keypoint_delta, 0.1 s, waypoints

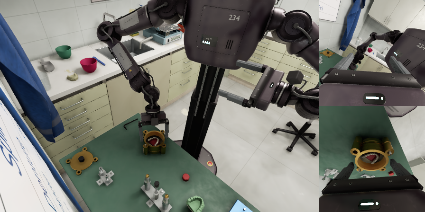R 5 683 540, 8 91 -41, 98 0 19, 110. L 233 292 464, -78 7 62, 54 -44 72, 110. Camera 1631, 3 67 74, 100 -4 0

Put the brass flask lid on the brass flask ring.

R477461490532497506451507502 L499500500
